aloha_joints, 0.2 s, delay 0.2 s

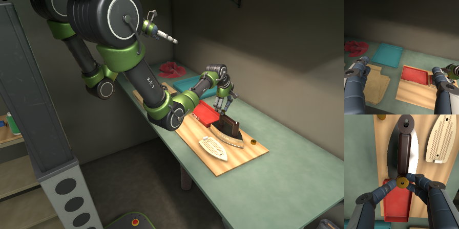R joints -14 21 81 -11 -64 -164, 649 -100 1042, -1 0 -100, -100 1 1, 17, tips 0 -18 145, 12 17 147, -12 16 147. L joints 14 9 143 52 -100 90, 550 223 1359, 82 0 -58, 0 -100 1, 126, tips 0 75 145, 12 -74 147, -12 -74 147. Torso joints 828. Base. Camera -109 -708 1646, 49 68 -55, 79 -61 -4
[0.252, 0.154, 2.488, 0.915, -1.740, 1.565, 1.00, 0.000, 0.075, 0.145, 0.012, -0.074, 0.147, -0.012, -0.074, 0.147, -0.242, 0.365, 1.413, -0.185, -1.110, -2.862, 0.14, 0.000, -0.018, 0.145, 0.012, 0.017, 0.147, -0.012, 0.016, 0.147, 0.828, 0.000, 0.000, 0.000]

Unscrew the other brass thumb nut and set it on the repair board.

[0.252, 0.155, 2.486, 0.914, -1.739, 1.564, 1.00, 0.000, 0.075, 0.145, 0.012, -0.074, 0.147, -0.012, -0.074, 0.147, -0.307, 0.440, 1.300, -0.577, -1.350, -2.137, 0.20, 0.000, -0.022, 0.145, 0.012, 0.021, 0.147, -0.012, 0.020, 0.147, 0.829, 0.000, 0.000, 0.000]
